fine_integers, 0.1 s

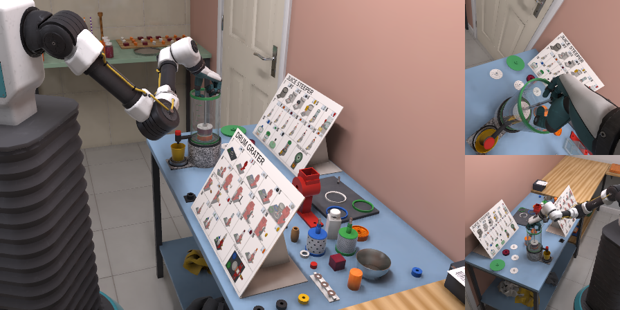R 460 -469 253, 0 0 -100, 77 -64 1, 12, tips 17 27 106, 17 65 107, 6 43 73, -10 40 64, -21 39 58. Base. Camera -1086 -775 822, 89 12 -45, 15 -99 4
46008,-46870,25273,28428,13248,9,1201,1733,2740,10638,1750,6535,10748,625,4347,7254,-1012,3986,6356,-2106,3862,5750,0,0,0

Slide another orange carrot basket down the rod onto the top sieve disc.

46008,-46857,26105,28431,13247,9,1204,1751,2762,10634,1750,6635,10748,625,4347,7376,-1012,3986,6556,-2061,3895,5884,13,3,1
